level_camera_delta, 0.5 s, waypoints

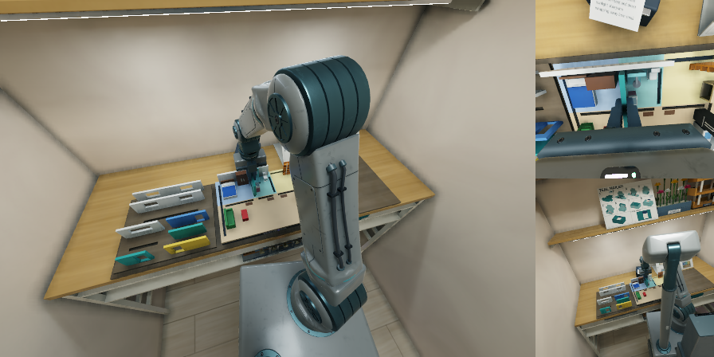R -63 539 469, 0 100 1, 96 0 27, 7. Base. Camera 644, 0 76 65, 100 0 0

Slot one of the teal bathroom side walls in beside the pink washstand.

R499508501500500500499 B500500500
